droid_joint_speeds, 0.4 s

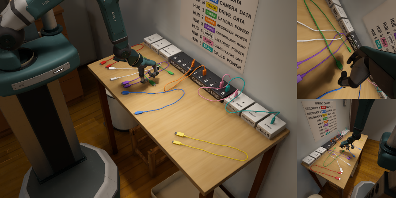R joints -79 55 117 -31 -23, 155 494 33, 24 3 -97, -12 99 0, 17, tips 17 25 106, 17 69 108, 6 44 74. Torso joints 699. Base. Camera 1039 -73 897, -62 39 -68, 56 82 -5

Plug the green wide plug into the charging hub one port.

[0.04, -0.03, -0.14, 0.43, 0.64, 0.90, 0.000, 0.015, -0.003, 0.001, -0.014, -0.003, 0.000, 0.000, -0.006, 0.000, 0.000, 0.000, 0.000]
